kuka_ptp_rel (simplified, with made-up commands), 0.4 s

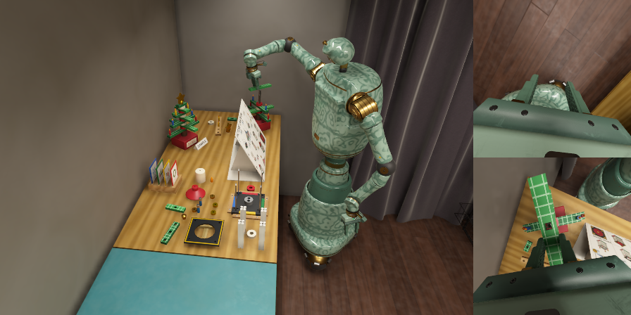R joints -28 111 30 100 -112 118 145, 378 -467 1088, -24 -6 -97, -27 96 0, 28. L joints -21 27 -38 65 6 -44 -27, 24 339 496, -5 19 -98, 100 2 -4, 54. Torso joints 354. Base. Camera 989 1528 1954, -19 -80 -56, -97 23 0

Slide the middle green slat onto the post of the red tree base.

R: PTP_REL {A1 -3.62, A2 -0.66, A3 0.92, A4 0.26, A5 0.22, A6 -3.06, A7 2.43}
R: GRIP(0.0)
L: PTP_REL {A1 0.01, A2 -0.02, A3 -0.01, A4 -0.07, A5 -0.04, A6 0.05, A7 0.00}
